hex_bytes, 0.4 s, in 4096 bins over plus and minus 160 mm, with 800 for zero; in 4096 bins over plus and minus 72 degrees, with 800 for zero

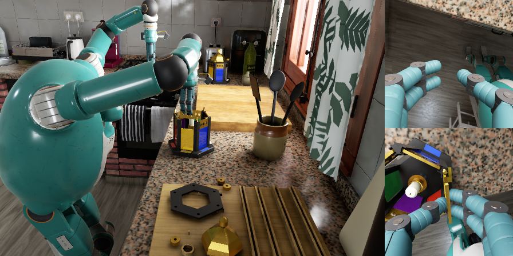R -4 394 1081, -2 100 -8, -25 -8 -96, 0, tips 0 -9 144, 12 6 146, -12 7 146. L -180 300 1443, 0 100 0, 12 0 -99, 20, tips 0 19 145, 12 -18 146, -12 -18 146. Base. Camera 580, 1 40 92, 100 -3 0

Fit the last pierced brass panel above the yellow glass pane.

7FE7E49248007FE81CFFF800800800800800800800800800800800800800800800D77800800800800800800800800800800800800
